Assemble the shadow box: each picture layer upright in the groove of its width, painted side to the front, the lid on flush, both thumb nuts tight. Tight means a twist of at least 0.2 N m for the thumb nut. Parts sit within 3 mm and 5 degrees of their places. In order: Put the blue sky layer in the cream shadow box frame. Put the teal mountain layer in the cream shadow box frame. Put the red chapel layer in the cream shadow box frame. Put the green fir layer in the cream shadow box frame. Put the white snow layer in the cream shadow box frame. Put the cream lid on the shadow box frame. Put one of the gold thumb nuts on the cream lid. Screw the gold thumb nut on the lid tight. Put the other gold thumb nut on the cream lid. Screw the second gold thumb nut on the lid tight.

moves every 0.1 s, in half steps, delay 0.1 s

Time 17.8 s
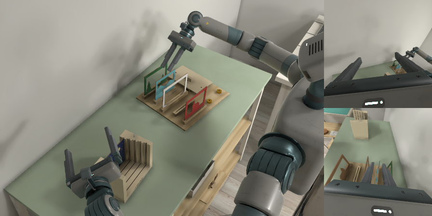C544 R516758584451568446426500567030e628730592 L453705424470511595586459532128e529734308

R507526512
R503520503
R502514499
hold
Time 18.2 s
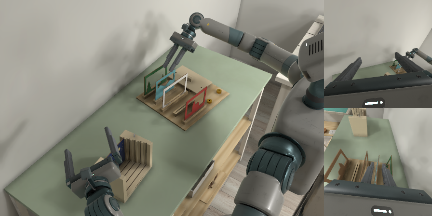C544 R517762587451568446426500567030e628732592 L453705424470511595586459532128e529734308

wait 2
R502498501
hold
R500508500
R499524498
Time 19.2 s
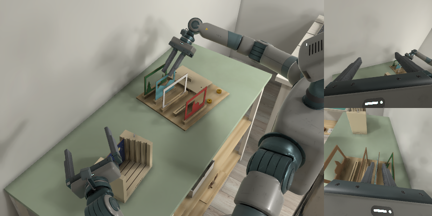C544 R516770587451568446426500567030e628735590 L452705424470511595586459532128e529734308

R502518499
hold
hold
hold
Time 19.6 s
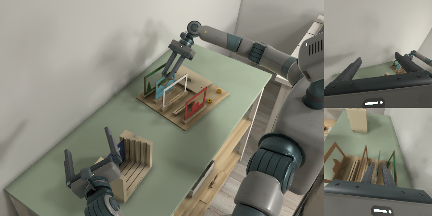C544 R516772587451568446426500567030e627736590 L453705424470511595586459532128e529734308

R504498501500500500470
hold
hold
hold
hold
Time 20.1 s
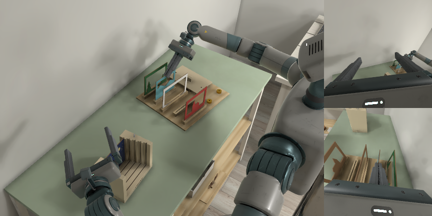C544 R517773587451568446426500567002e627736590 L452705424470511595586459532128e529734308

hold
hold
R502498499
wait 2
R501472496
R501442496
R497408487
R495392474
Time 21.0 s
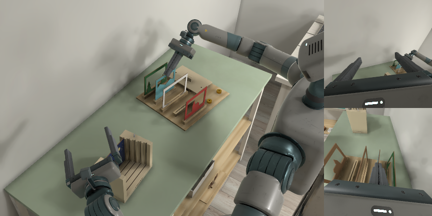C544 R516767587451568446426500567002e627733591 L452705424470511595586459532128e529734308

R484386452500498500500
R477392431500496500500
R469406410500494500500
R464420397498494499500
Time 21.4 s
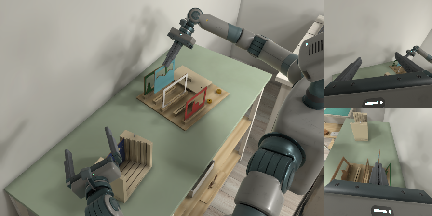C544 R514750580452569446425500566002e625727592 L453705424470511595586459532128e529734308

R463434388498494501500
R460446383498494501500
R458456381499494502500
R456462376500494500500
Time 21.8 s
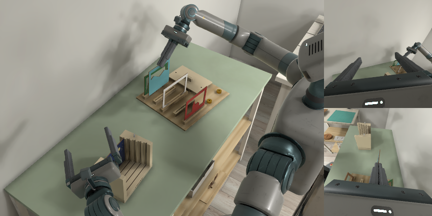C544 R506737558454569444423500563002e614723590 L452705424470511595586459532128e529734308

R456468374500494500500
R456474374500494500500
R456476374499492502500
R456476374499492502500
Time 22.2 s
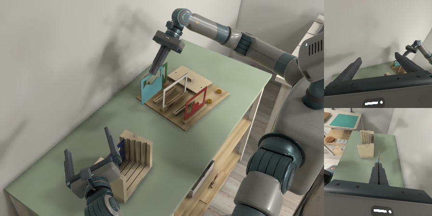C544 R498733539456569443421500561002e605722586 L452705424470511595586459532128e529734308

R456478374
R456478374499494502500
R456478374499494502500
R456478374499492502500
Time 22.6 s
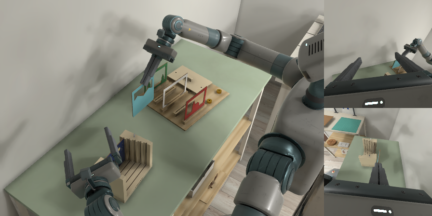C544 R490729517458569441418500558002e591720579 L452705424470511595586459532128e529733308

R456480374498494499500
R456482374500494500500e417490425
R456486374500494500500e422490422
R456490374499494502500
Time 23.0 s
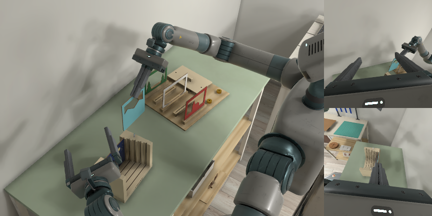C544 R482726494461569439416500554002e577717568 L452705424470511595586459532128e529733308

R458496382499494502500
R465504393
R472516415499496502500
R480524436
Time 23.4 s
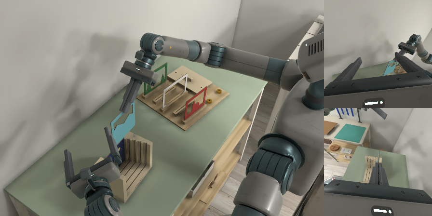C544 R473726471463569437414500551002e563715552 L452705424470511595586459532128e529733308

R489530464
R497530482
R501522496
R504512499
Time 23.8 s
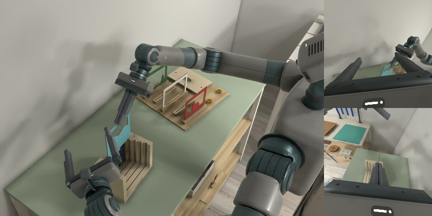C544 R470731465463568437413500550002e562718549 L452705424470511595586459532128e529733308

R504504501
hold
hold
hold
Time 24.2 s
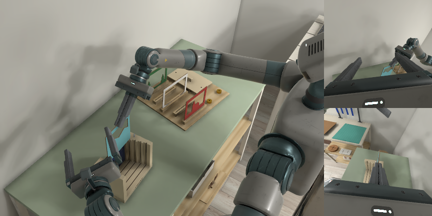C544 R470733464463568437413500550002e562719549 L452705424470511595586459532128e529733308

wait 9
R503498503
R503502503501498502500
R503506503
R504510501
R504510501
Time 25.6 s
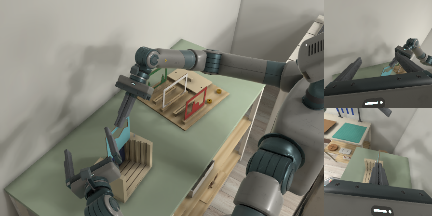C544 R470734465463568437413499549002e562720549 L452705424470511595586459532128e529733308

R504510501
R502508501
R502508501
R504508501
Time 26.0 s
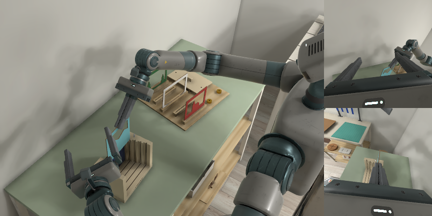C544 R470735465463568437413499549002e563721549 L452705424470511595586459532128e529733308

R504504501
hold
hold
R504520501
R504546499
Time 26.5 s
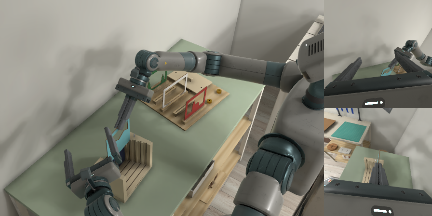C544 R470737465463568437413499549002e563721549 L452705424470511595586459532128e529733308

R504578501
R504596501
R504602501
R504598501
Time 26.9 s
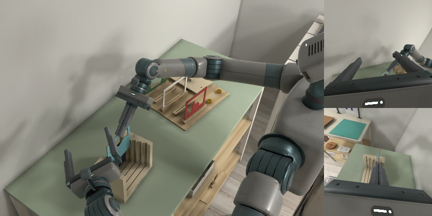C544 R470748465463568437413499549002e565728549 L452705424470511595586459532128e529733308

R504582501
R504566501
R504550501
R504536501
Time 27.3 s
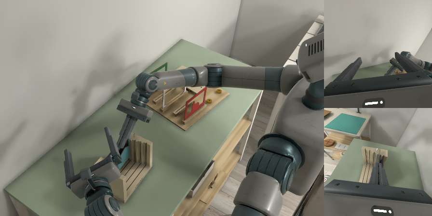C544 R470765465463568437413499549002e568738547 L452705424470511595586459532128e529733308

R504524501
R504518501500500500511
hold
R504504501
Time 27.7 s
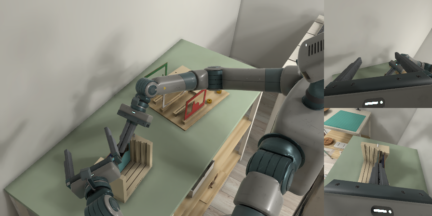C544 R470770465463568437413499549013e569741547 L452705424470511595586459532128e529733308

hold
hold
hold
R502476501
R504454501
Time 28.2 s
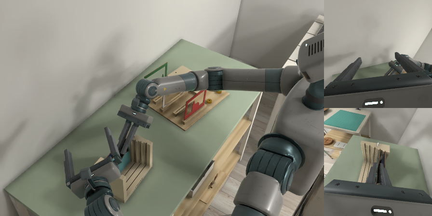C544 R471770465463568437413499549013e569740547 L452705424470511595586459532128e529733308

R510442509
R521446520500502500517
R542450543501502498500e526488542
R565456566501504498500
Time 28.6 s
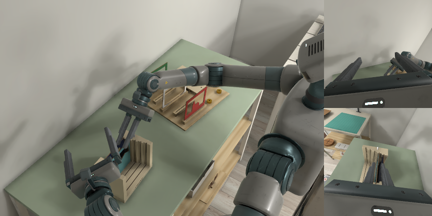C544 R473760468463568437414499550030e570736551 L452705424471511595586459532128e529733308

R582464585502506499500
R592472596502506499500
R595482599502506499500
R597488600501506496500
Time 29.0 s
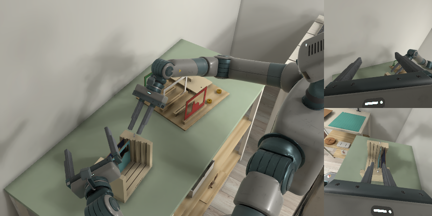C544 R486755482461570440415498553030e579736563 L453705424471511595586459531128e529733308

R597492600501506496500
R596494601501506496500
R598496602501506498500
R598496602502506499500
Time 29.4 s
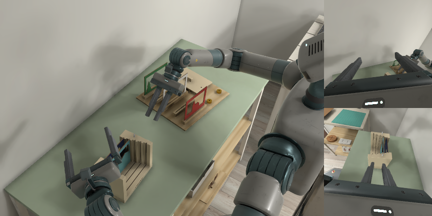C544 R504754501459571442418499557030e601736580 L452705424471511595586459532128e529733308

R598498602503506497500
R596498601503506497500
R596500601501506496500
R596500601501506498500
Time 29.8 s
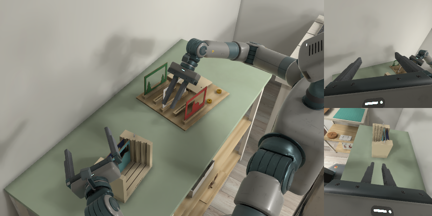C544 R521754519457572445421499561030e622734589 L453705424471511595586459532128e529734308

R596500601501506498500
R596502601503508497500
R594504601503508497500
R594508597503506497500
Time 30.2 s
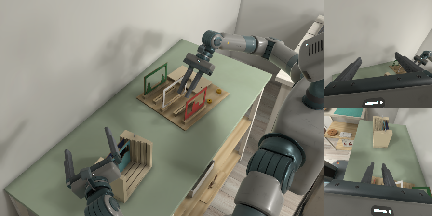C544 R537754537456573448424499565030e645730595 L453705424471511595586459532128e529734308

R584512588501506498500
R574516577501504498500
R556520559501504498500
R540524542
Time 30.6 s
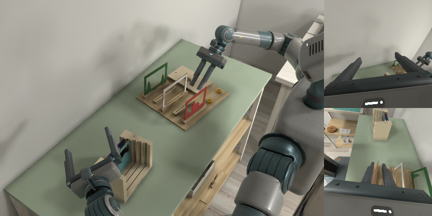C544 R549757550455574450425500567030e660727595 L453705424471511595586459532128e529734308

R523526523
R511528511
R505522504
R504516501
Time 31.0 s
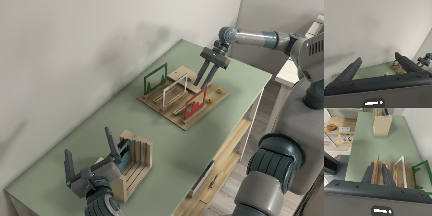C544 R553761554455574450426500567030e667726595 L453705424470511595586459532128e529733308

R502506499
hold
hold
hold
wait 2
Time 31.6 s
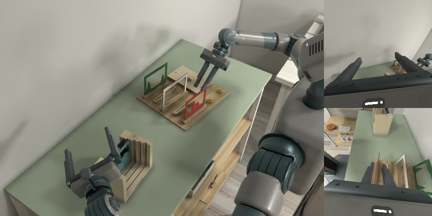C544 R553763554455574450426500567030e667727595 L453705424470511595586459532128e529733308

R501498498
hold
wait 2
R501516498
R497534497
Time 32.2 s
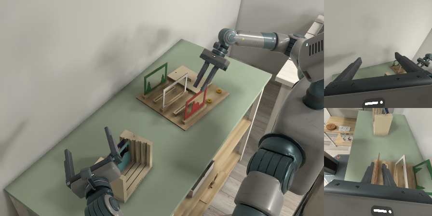C544 R553763554455574450426500567030e667727595 L453705424470511595586459532128e529733308

R497544497
R498540499
R502530501
R502522499
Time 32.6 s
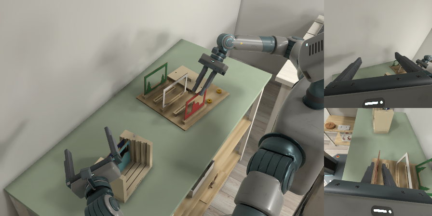C544 R552770554455574450426500567030e667730594 L453705424470511595586459532128e529733308

R502514499
hold
R502500501
R502498501500500500470
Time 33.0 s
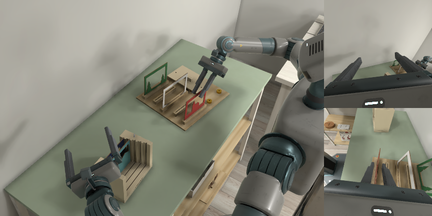C544 R552772554455574450426500567030e667731593 L453705424470511595586459532128e529733308

hold
hold
R502498499
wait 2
R502472499
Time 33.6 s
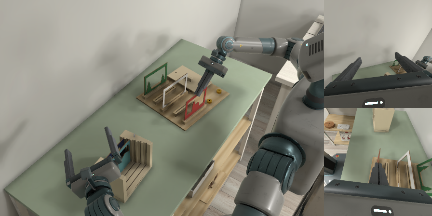C544 R552772554455574450426500567002e667731593 L453705424470511595586459532128e529733308

R501444496
R493416488
R484406475500498500500
R467402455500496500500e432480512
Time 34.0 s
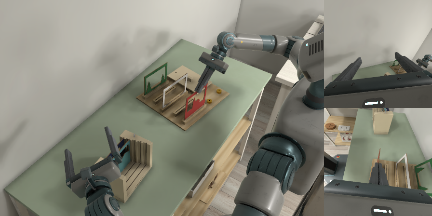C544 R551763553455574450426500567002e664728595 L453705424470511595586459532128e529733308

R451406439e406480511
R436416422500494500500
R427426411500494500500
R423438404499494502500
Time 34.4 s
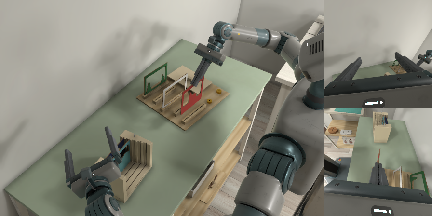C544 R544749544457575449424500566002e652725596 L453705424470512595586459532128e529733308

R421446401501494502500
R420456399499494502500
R419460397499492502500
R417464396499492502500
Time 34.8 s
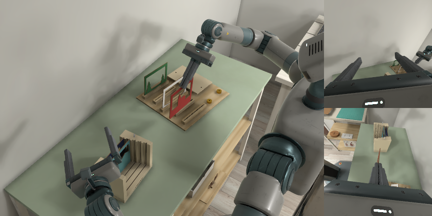C544 R528738524459575448422500562002e622724593 L452705424470511595586459532128e529733308

R417466396499494502500
R416468398501494502500
R419470397499494502500
R417468396499494502500
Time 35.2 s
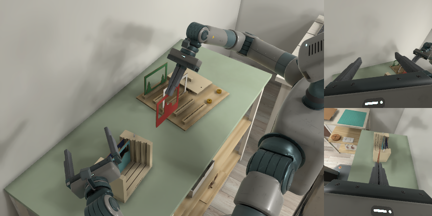C544 R512733506461575446419500558002e599721584 L452705424470511595586459532128e529733308

R417470396499494502500
R416472398501494502500
R416474398501494502500
R417476396499494502500
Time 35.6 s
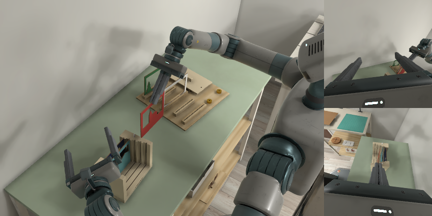C544 R497728488463575445416500555002e579716570 L452705424470511595586459532128e529733308

R419482397499494502500
R423490404499494502500
R430498414499494502500
R444510433
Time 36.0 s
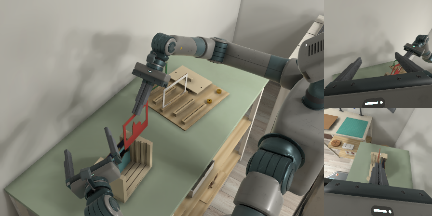C544 R483726470466575443414500551002e565711555 L452705424470511595586459532128e529733308

R460520449499498502500
R477526471
R491528487
R499522498499500502500
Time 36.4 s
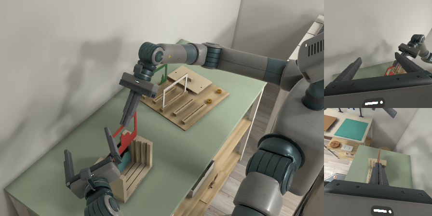C544 R476729462466575443413499550002e560712549 L452705424470511595586459532128e529733308

R502514501
hold
hold
hold
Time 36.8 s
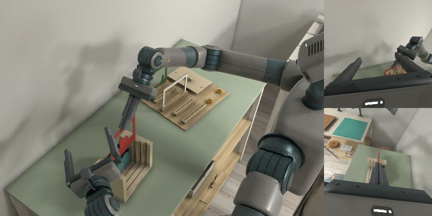C544 R475732461466574442413499550002e561714548 L453705424470511595586459532128e529733308

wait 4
R506496502
hold
hold
hold
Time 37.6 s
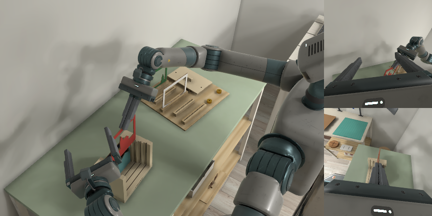C544 R475732461466574442413499550002e561714548 L452705424470511595586459532128e529733308

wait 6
R502502501
R502506501
R502510501
R502510501
R504510501
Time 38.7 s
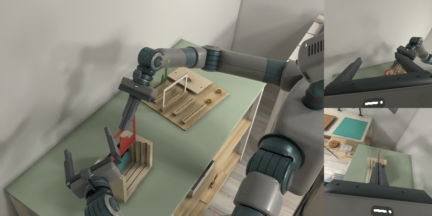C544 R475733461466574442413499550002e561715548 L452705424470511595586459532128e529733308

R504510501
R504510501
R502508501
R502506501
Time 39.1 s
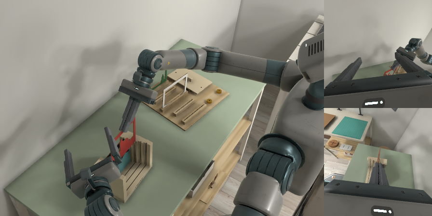C544 R475736461466574442413499550002e561716549 L452705424470511595586459532128e529733308

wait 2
R504498501
hold
R504500501
R504518501
